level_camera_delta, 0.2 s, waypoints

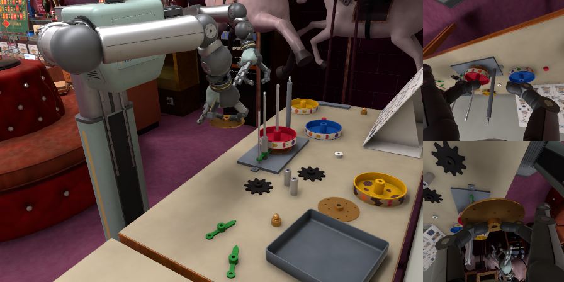R 24 385 953, 10 87 48, -94 -7 33, 18, tips 0 -17 129, 23 84 143, 0 18 130, -23 79 145. L 167 404 1363, 19 86 -47, 87 7 49, 41, tips 0 30 129, 23 -103 129, 0 -29 130, -23 -103 129. Base. Camera 1385, -3 43 90, 100 6 0

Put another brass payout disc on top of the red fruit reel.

R518462531500526500485t500517488i500505496m500474484r500500500 L500500500500500500499t500500500i500500500m500500500r500500500 B500500500
